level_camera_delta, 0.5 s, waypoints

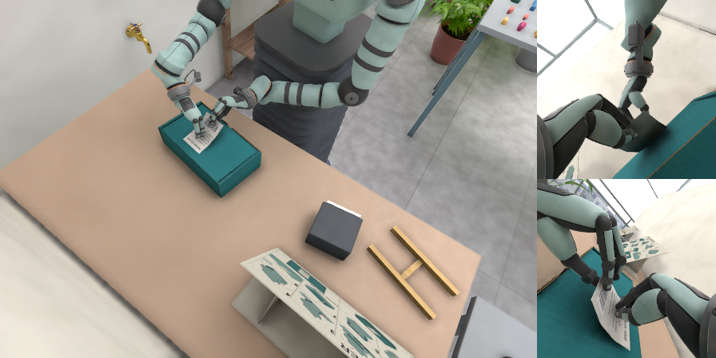R -163 740 595, 13 97 -22, 49 -26 -83, 0, tips 12 34 104, 18 42 105, 3 41 105. L -124 722 631, -60 52 -61, 36 86 37, 0, tips 13 -34 104, 17 -42 105, 4 -43 105. Base. Camera 1645, 5 86 51, 100 -6 0

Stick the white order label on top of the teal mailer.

R502517501500500500500t501503499i500498499m500500500 L504520505501500499500t502493498i500507497m500503499 B500500500
